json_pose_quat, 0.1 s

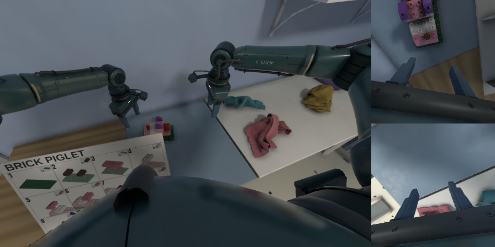R 472 -229 970, 0 1 -100, 99 -14 0, 60. L 562 97 906, 0 -2 -100, -83 56 -1, 70. Base. Head -15 50. Camera 104 -20 1364, 62 -17 -77, -26 -97 0
{"right": {"position": [0.472, -0.229, 0.970], "rotation": [0.002, -0.755, -0.655, -0.003], "gripper": 0.060}, "left": {"position": [0.562, 0.097, 0.906], "rotation": [0.004, 0.470, -0.883, 0.007], "gripper": 0.070}, "base": [0.000, 0.000, 0.000], "head": [-0.264, 0.873]}

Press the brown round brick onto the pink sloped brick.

{"done": true}
